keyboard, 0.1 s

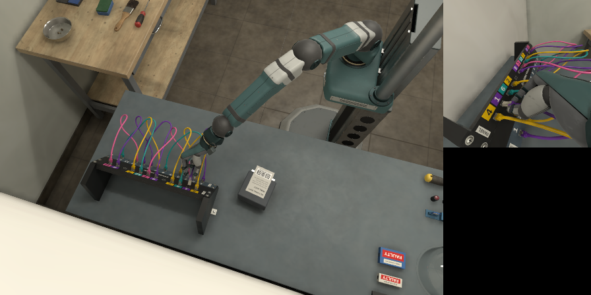R -173 1096 334, -8 68 -72, -95 17 26, 2, tips 15 35 125, 16 58 126, 6 45 64. Base. Camera 2090, -5 93 38, 100 5 0

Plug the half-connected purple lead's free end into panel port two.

> f2 x2
